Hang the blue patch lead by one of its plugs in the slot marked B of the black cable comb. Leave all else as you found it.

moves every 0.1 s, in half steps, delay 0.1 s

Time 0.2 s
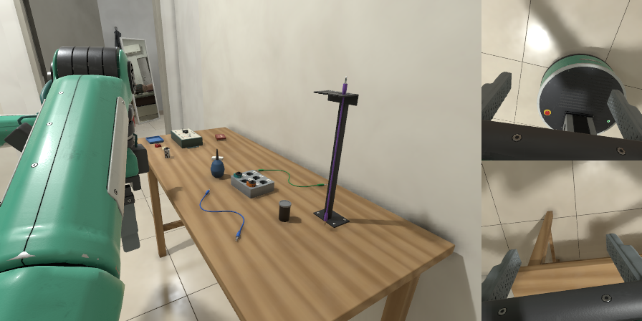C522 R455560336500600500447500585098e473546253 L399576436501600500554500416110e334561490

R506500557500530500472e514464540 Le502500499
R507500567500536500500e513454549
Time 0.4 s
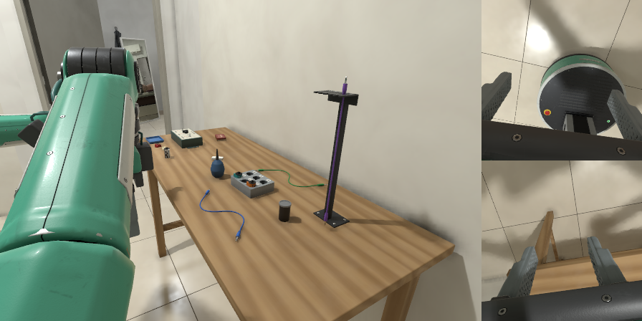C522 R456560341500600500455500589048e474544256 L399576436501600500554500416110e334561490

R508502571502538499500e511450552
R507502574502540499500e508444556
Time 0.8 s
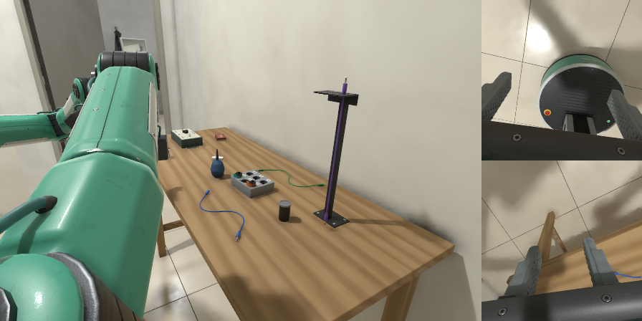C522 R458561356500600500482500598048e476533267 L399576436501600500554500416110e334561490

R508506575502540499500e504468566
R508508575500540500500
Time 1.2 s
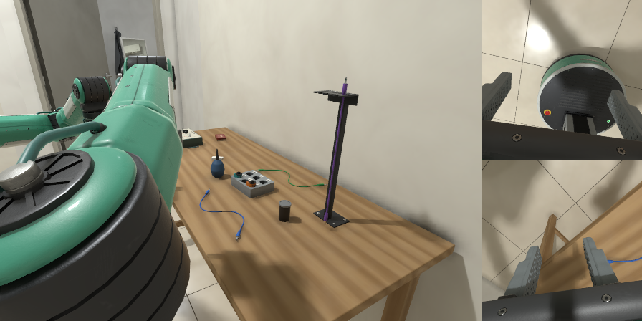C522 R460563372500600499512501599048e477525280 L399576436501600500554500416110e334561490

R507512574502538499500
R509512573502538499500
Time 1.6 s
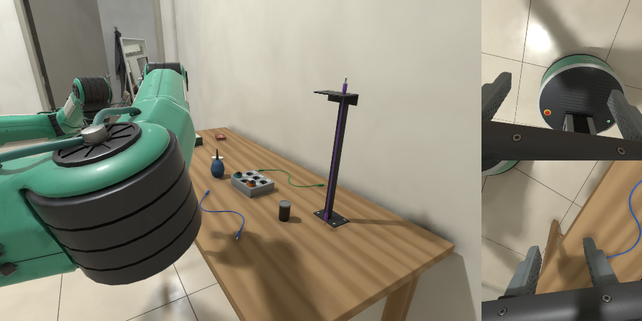C522 R463566388500600500540501592048e477525295 L399576437501600500554500416110e334561490

R507518569502540499500
R507518567500540500500
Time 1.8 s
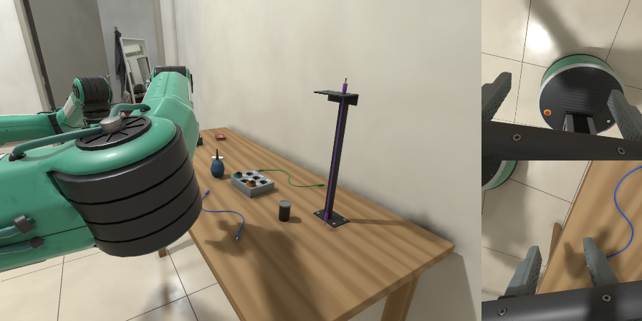C522 R464567396500600500554500584048e476525303 L399576437501600500554500416110e334561490

R508518565500538500500
R508520565501538497500e484502560
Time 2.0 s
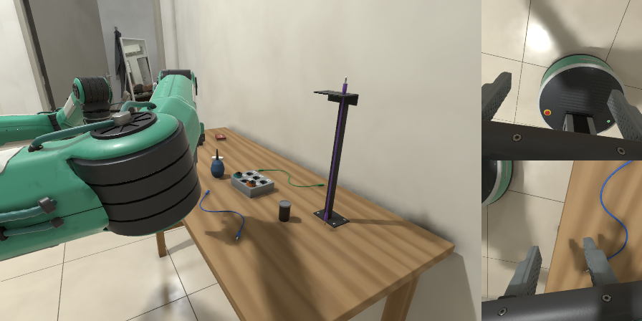C522 R464569404499600499566501576048e475526310 L399576437501600500554500416110e334561490

R509522562501540497500e482502561
R507522558502540499500
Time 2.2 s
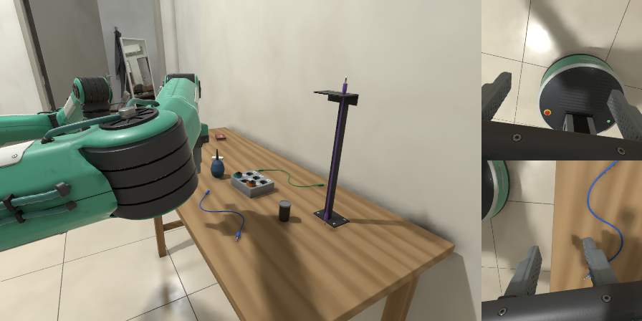C522 R465572411500600499576500565048e473526316 L399576437501600500554500416110e334561490

R508526556502538499500
R507528554502538499500
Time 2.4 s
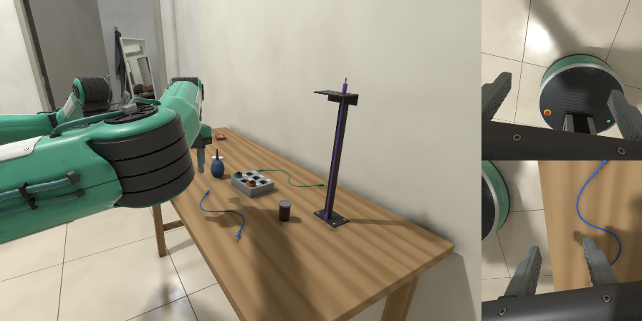C522 R466575417500600500585500553048e471526323 L399576437501600500554500416110e334561490

R505526550500540500500
R505528548500540500500
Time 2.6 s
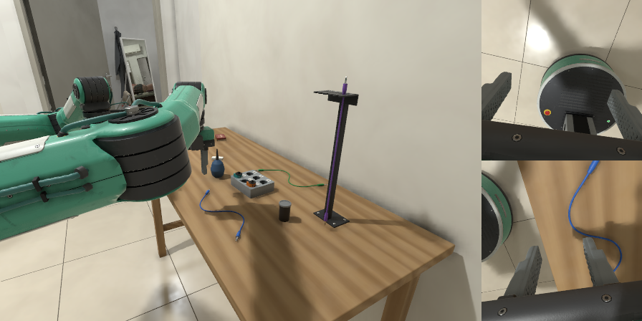C522 R467578423500600500591500541048e469528328 L399576437501600500554500416110e334561490

R505530544501540497500
R506532541501538497500
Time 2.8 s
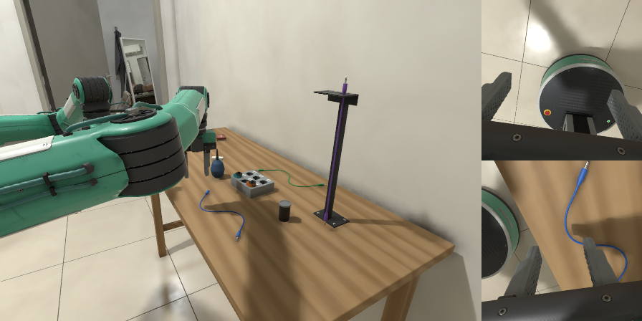C522 R468581429499600499596501526048e467529334 L399576437501600500554500416110e334561490

R506532537502540499500
R504534533502540499500
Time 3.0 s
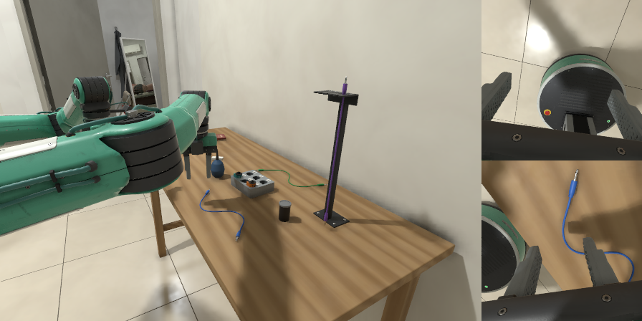C522 R468584433500600499599500512048e464531339 L399576437501600500554500416110e334561490

R503534530502540499500
R503536525500538500500
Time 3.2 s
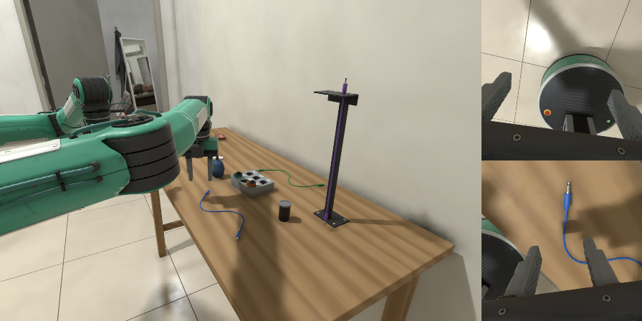C522 R469588437500600500600500497048e462533343 L399576437501600500554499416110e334561490

R503542521500534500500
R501546517502524499500
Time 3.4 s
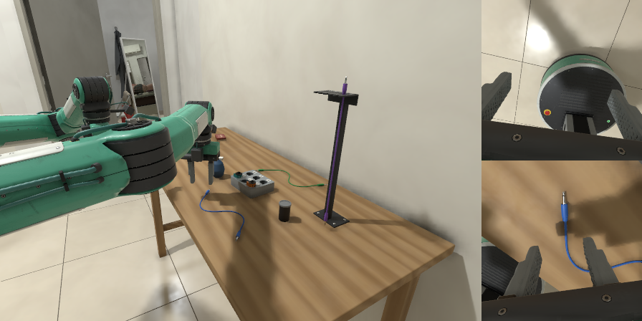C522 R469593440499600499599500483048e460536346 L399576437501600500554499416110e334561490

R501536511501514497500
R499516503
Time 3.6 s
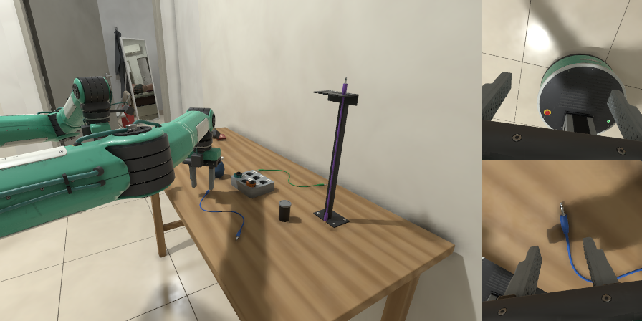C522 R470598442500600500597500475048e459539348 L399576437501600500554499416110e334561490

hold
hold
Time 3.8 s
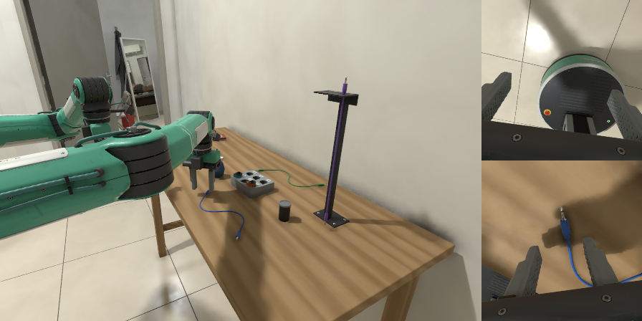C522 R470599442500600500597500474048e458540349 L399576437501600500554499416110e334561490

hold
hold
R498496496
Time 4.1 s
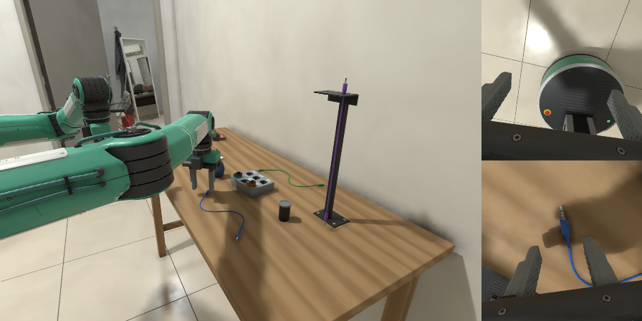C522 R470599442500600500597499474048e458540349 L399576437501600500554499416110e334561490

hold
R500496496
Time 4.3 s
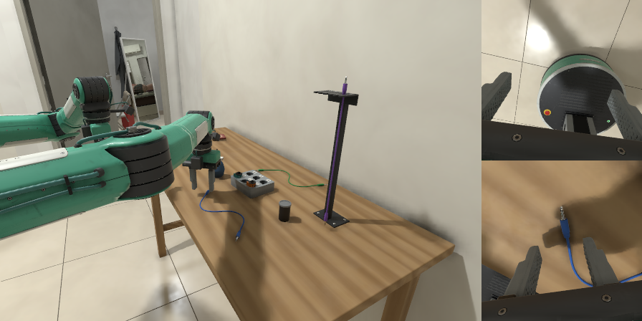C522 R470599442500600500597499474048e458540349 L399576437501600500554499416110e334561490

hold
hold
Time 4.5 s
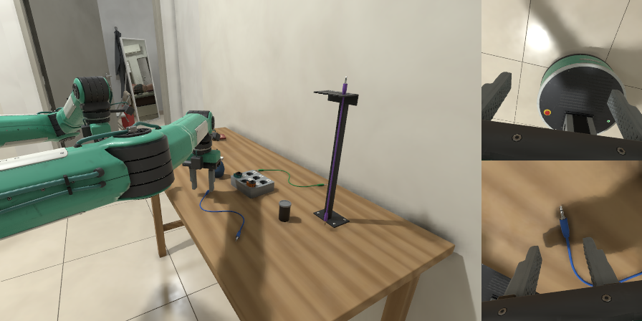C522 R470599442500600500597500474048e458540349 L399576437501600500554499416110e334561490

R500500500501500502484
R508510514
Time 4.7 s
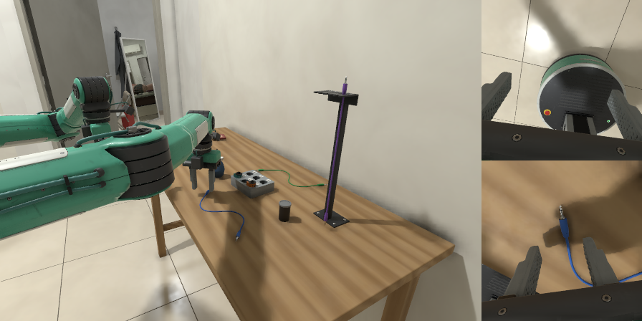C522 R470599442500600500597500474044e458540349 L399576437501600500554499416110e334561490

R518522525500498500500
R514528520
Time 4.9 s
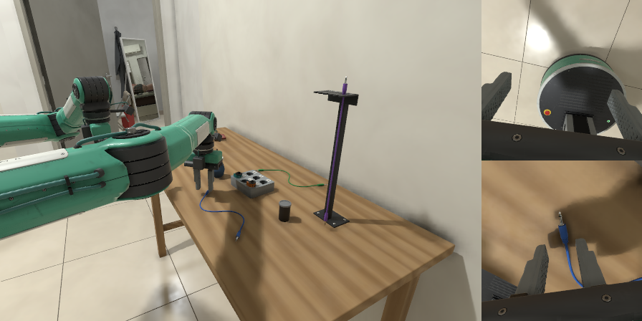C522 R471600444499600500597501474032e457540351 L399576437501600500554500416110e334561490

R506526508500498500500
R502514499
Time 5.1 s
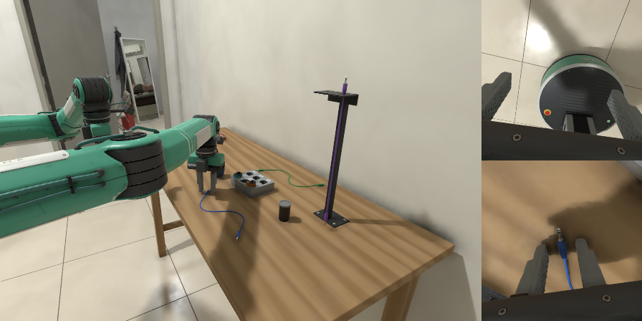C522 R472603447500600500597500475032e454543354 L399576437501600500554499416110e334561490

hold
hold
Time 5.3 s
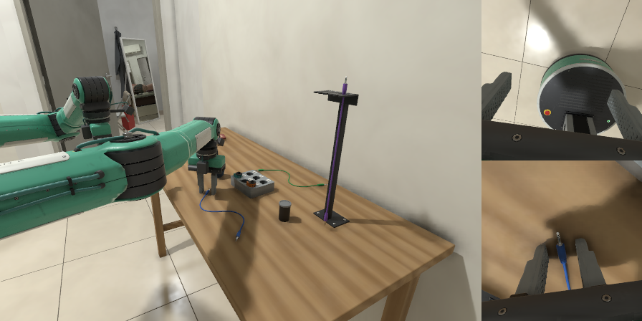C522 R473604447499600500597500476032e453544355 L399576437501600500554499416110e334561490

R498500496500500500468
hold
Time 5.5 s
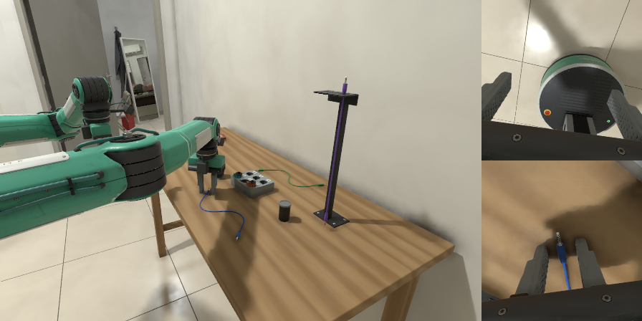C522 R473604447500600500597500476032e453544355 L399576437501600500554499416110e334561490

hold
hold
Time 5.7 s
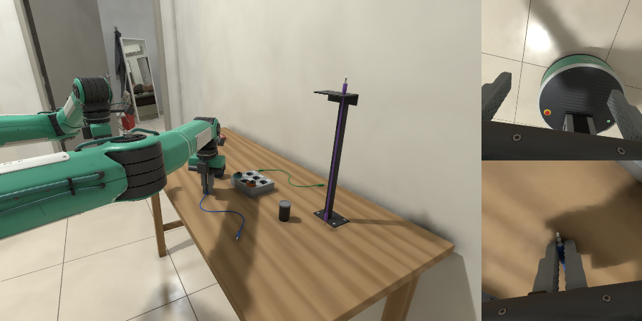C522 R473604447500600500597500476008e453544355 L399576437501600500554499416110e334561490

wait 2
R499468498502502499500
R503432497503506497500
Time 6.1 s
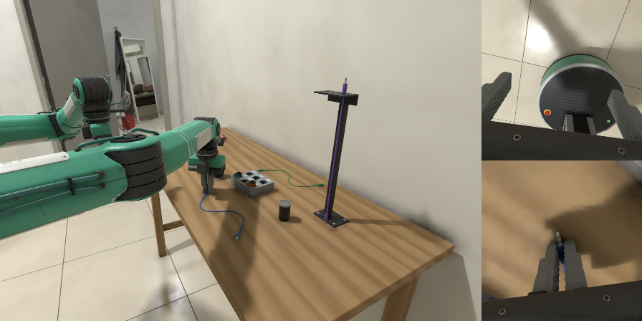C522 R473604447500600500597500476008e453544355 L399576437501600500554499416110e334561490

R509402491507512490500
R512392488511516486500
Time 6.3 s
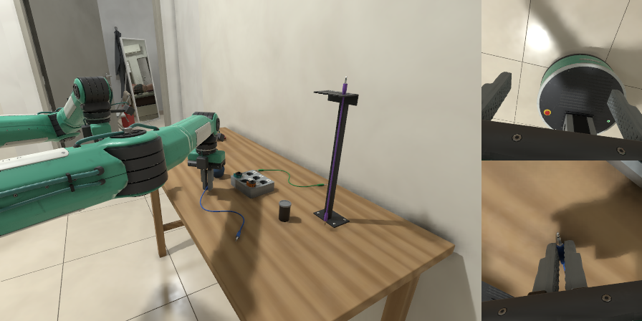C522 R473598447501600501597499474008e454540354 L399576437501600500554499416110e334561490

R518390485513518485500
R521392484513518485500
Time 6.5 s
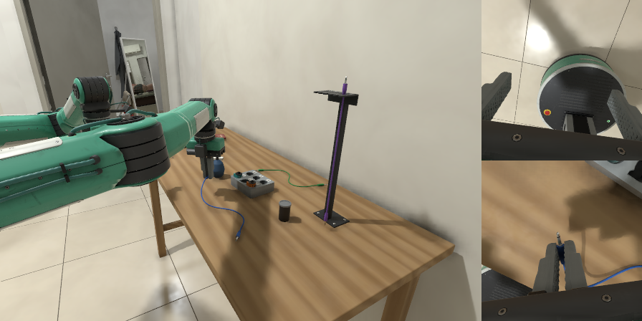C522 R474587446506600504595495468008e457533350 L399576437501600500554499416110e334561490

R525394482512518483500
R528392479511520482500
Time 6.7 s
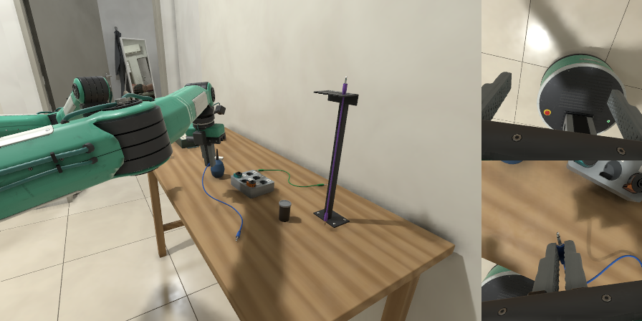C522 R477576444512599509592492462008e459527346 L399576437501600500554499416110e334561490

R530396473512520483500
R533396472514520483500
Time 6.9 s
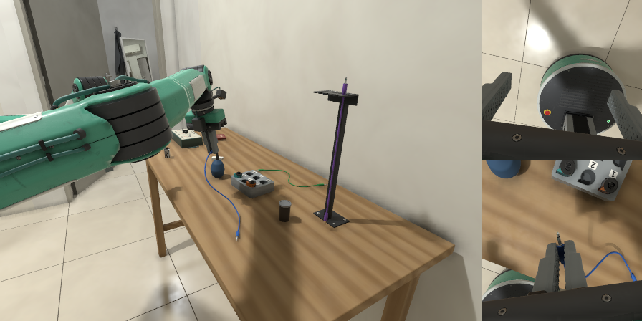C522 R479564442520597512588488455008e459520343 L399576437501600500554499416110e334561490

R537398470514520483500
R540398466513520481500
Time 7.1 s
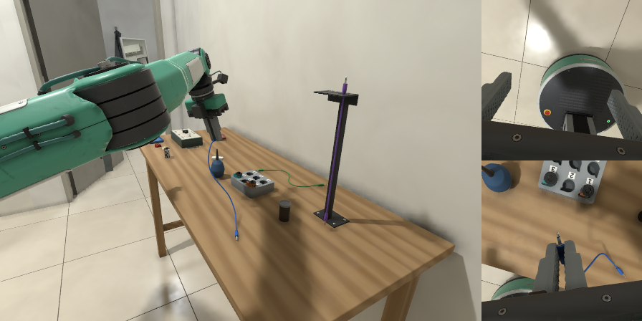C522 R483553439527595515584485447008e460514338 L399576437501600500554499416110e334561490

R542402463513520481500
R546402461513522481500
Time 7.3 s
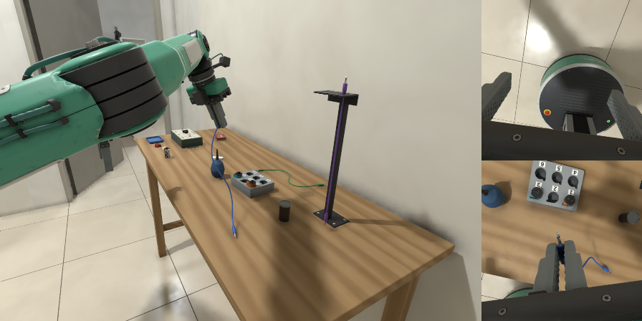C522 R487543436534592517578482441008e460508334 L399576437501600500554499416110e334561490

R551406457515522480500
R554410454515522480500
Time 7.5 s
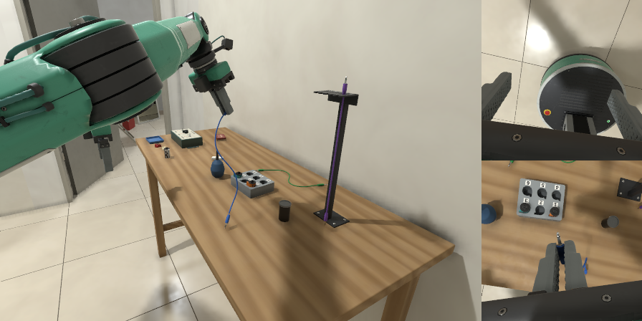C522 R492532432542589519572480434008e460503330 L399576437501600500554499416110e334561490

R558414449516524477500e496460462
R562418448516526477500
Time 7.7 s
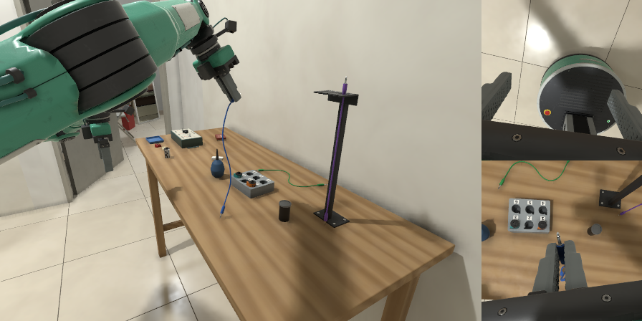C522 R498523428550584520565479427008e460499326 L399576437501600500554499416110e334561490

R561428446516524477500
R562438443516524477500
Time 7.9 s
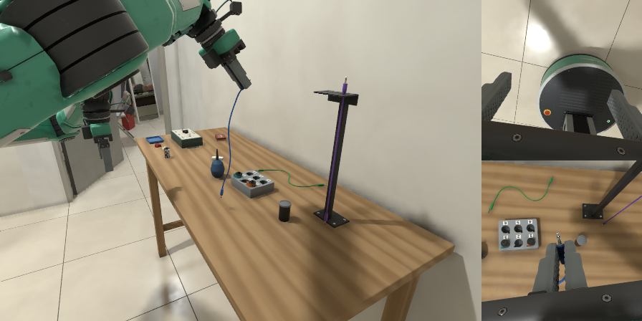C522 R504514422559578520556479420008e459494321 L399576437501600500554499416110e334561490

R564450442516526477500
R562460443518526476500
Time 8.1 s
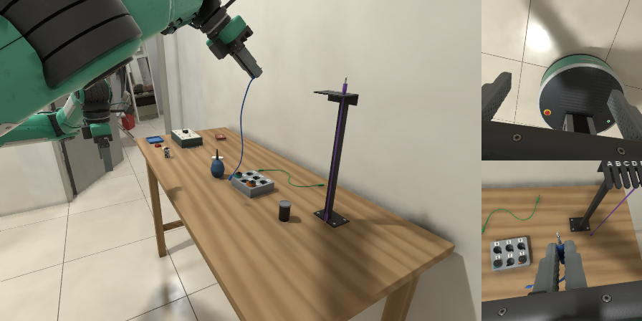C522 R511508417567572519547479414008e460492317 L399576437501600500554499416110e334561490

R557472447518526476500
R556480448516526477500
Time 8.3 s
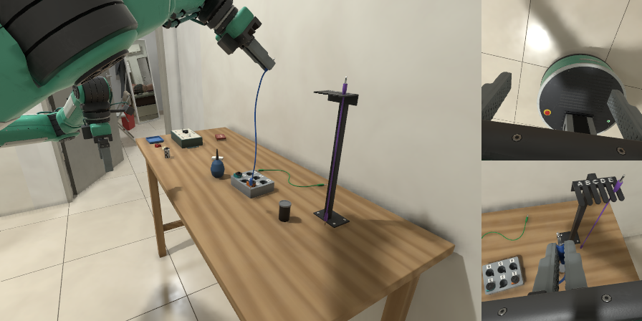C522 R518503411574565516536482409008e460491313 L399576437501600500554499416110e334561490

R548488452516524477500
R542496457516524477500
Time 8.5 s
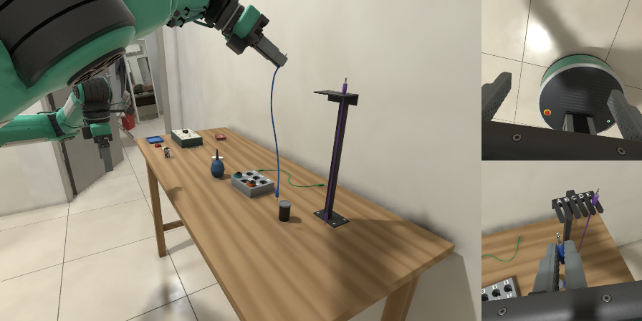C522 R524501406581558513526485405008e461491309 L399576437501600500554499416110e334561490

R535500462516526477500
R528502470516526477500
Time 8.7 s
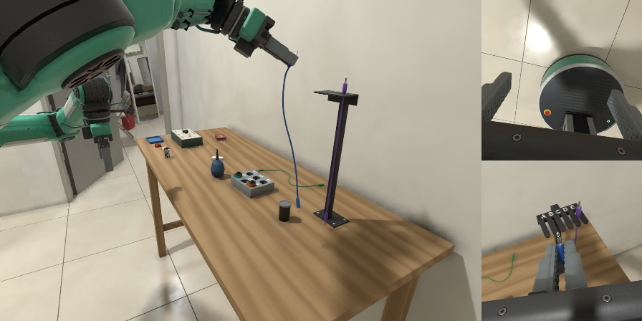C522 R529501401586550509516489402008e462491306 L399576437501600500554499416110e334561490

R519504478514522478500
R512502483512518483500
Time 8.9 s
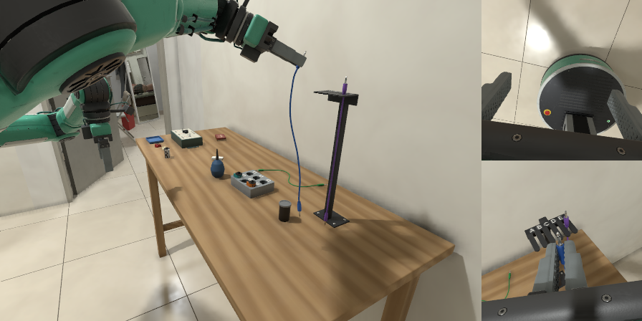C522 R531501399589544504508493401008e463492306 L399576437501600500554500416110e334561490

R506500489508512490500e498500510
L499498498
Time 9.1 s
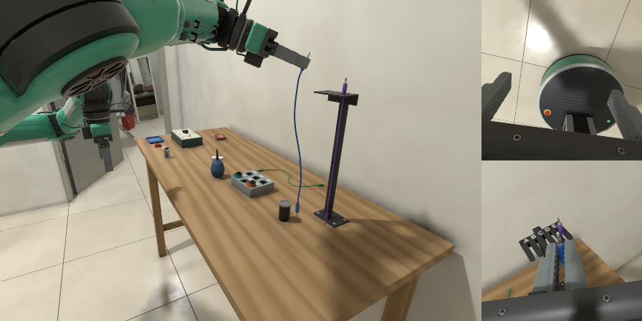C522 R534502396593536499499499400008e463493306 L399576437501600500554499416110e334561490

hold
hold
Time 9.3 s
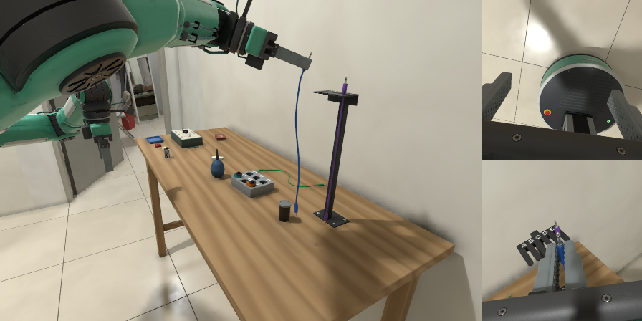C522 R534502396594535497497500400008e463492306 L399576437501600500554499416110e334561490

hold
hold
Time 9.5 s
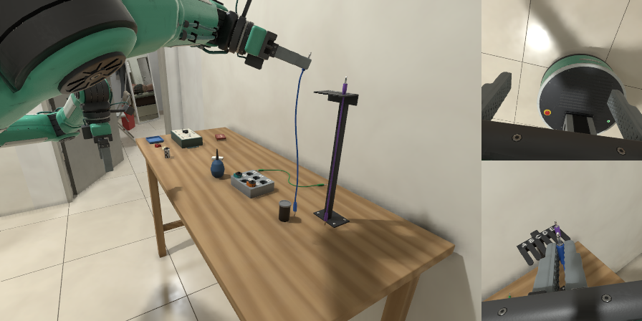C522 R534502396594535497497500400008e463492306 L399576437501600500554499416110e334561490

R497498497
hold
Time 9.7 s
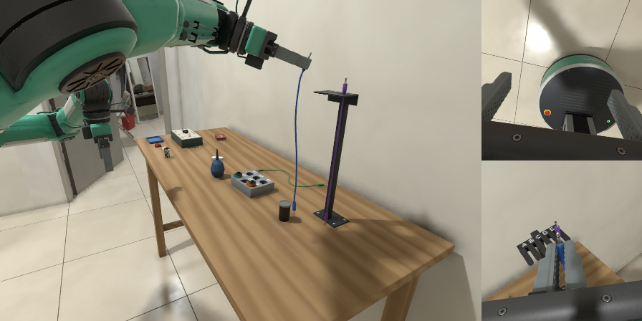C522 R534502396594535497497500400008e463492306 L399576437501600500554499416110e334561490

hold
hold
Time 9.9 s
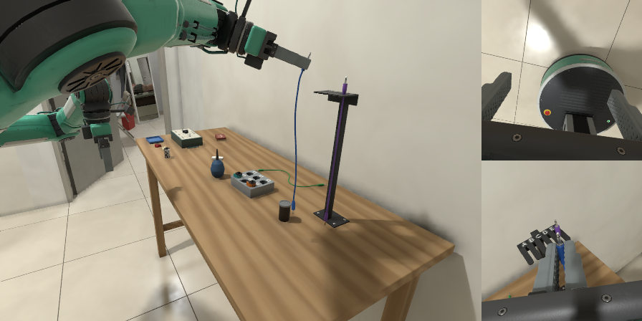C522 R534502396594535497497500400008e463492306 L399576437501600500554499416110e334561490

hold
hold
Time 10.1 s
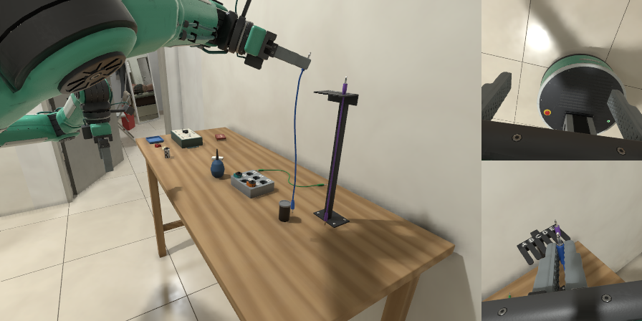C522 R534502396594535497497500400008e463492306 L399576437501600500554499416110e334561490

hold
hold
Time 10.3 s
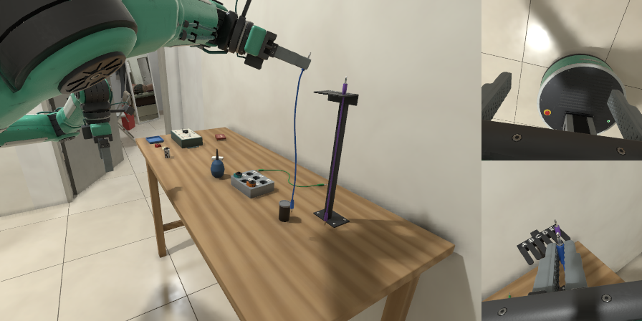C522 R534502396594535497497500400008e463492306 L399576437501600500554499416110e334561490

hold
hold
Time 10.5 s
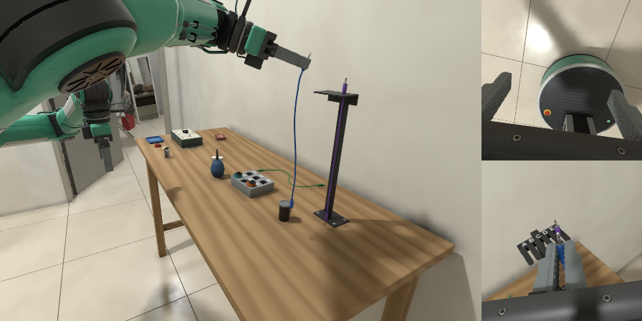C522 R534502396594535497497500400008e463492306 L399576437501600500554499416110e334561490

hold
hold
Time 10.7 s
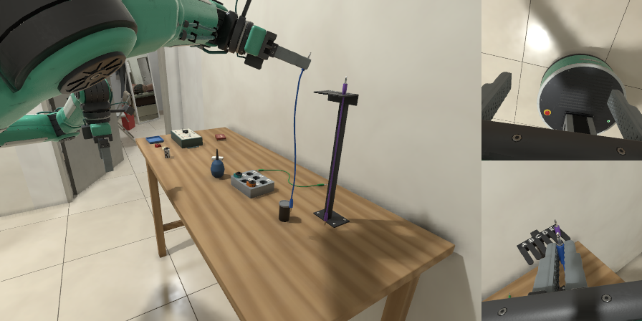C522 R534502396594535497497500400008e463492306 L399576437501600500554499416110e334561490

hold
hold
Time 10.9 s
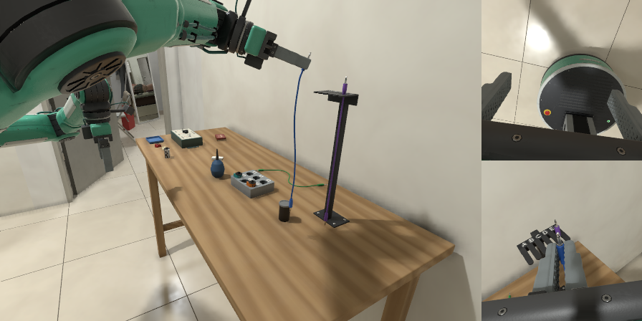C522 R534502396594535497497500400008e463492306 L399576437501600500554499416110e334561490

hold
hold
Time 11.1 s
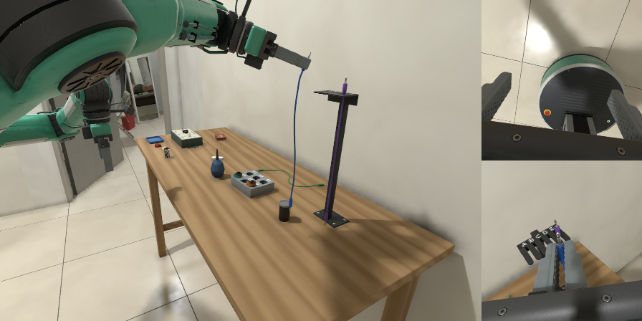C522 R534502396594535497497500400008e463492306 L399576437501600500554499416110e334561490

hold
hold
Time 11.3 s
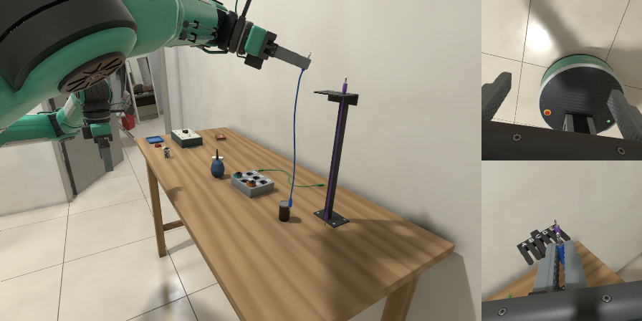C522 R534502396594535497497500400008e463492306 L399576437501600500554499416110e334561490

hold
hold
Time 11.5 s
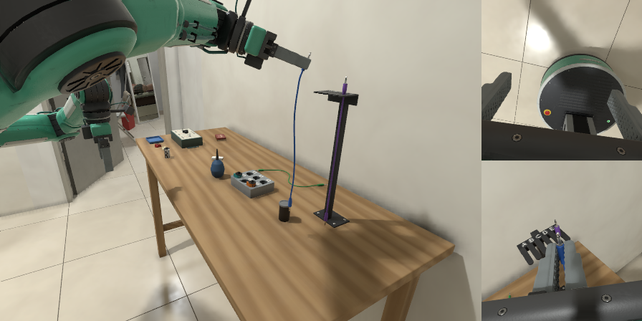C522 R534502396594535497497500400008e463492306 L399576437501600500554499416110e334561490

hold
hold
